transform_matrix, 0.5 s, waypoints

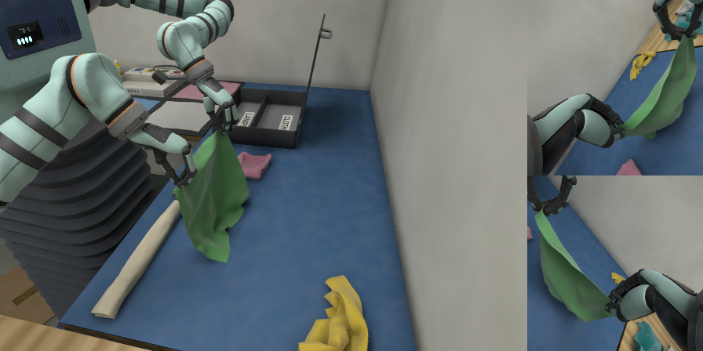R 403 -138 204, 1 0 -100, 99 15 1, 0, tips 13 36 103, 17 46 105, 3 46 104. L 409 62 205, 1 0 -100, -97 22 -1, 0, tips 13 -36 102, 18 -47 104, 3 -45 104. Base. Camera 662 -528 527, -21 79 -58, 97 25 0
right matrix: -0.149 0.989 0.014 0.403 0.989 0.149 0.000 -0.138 -0.002 0.014 -1.000 0.204; gripper: 0.000; thumb: 0.013 0.036 0.103; index: 0.017 0.046 0.105; middle: 0.003 0.046 0.104
left matrix: -0.225 -0.974 0.010 0.409 -0.974 0.225 -0.002 0.062 -0.001 -0.010 -1.000 0.205; gripper: 0.000; thumb: 0.013 -0.036 0.102; index: 0.018 -0.047 0.104; middle: 0.003 -0.045 0.104
base: 0.000 0.000 0.000

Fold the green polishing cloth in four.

right matrix: -0.163 0.987 0.007 0.395 0.987 0.163 -0.001 -0.114 -0.002 0.006 -1.000 0.253; thumb: 0.014 0.045 0.100; index: 0.017 0.039 0.102; middle: 0.003 0.045 0.104
left matrix: -0.240 -0.971 0.001 0.397 -0.971 0.240 0.001 0.086 -0.002 0.000 -1.000 0.253; thumb: 0.014 -0.043 0.099; index: 0.017 -0.042 0.103; middle: 0.004 -0.044 0.103
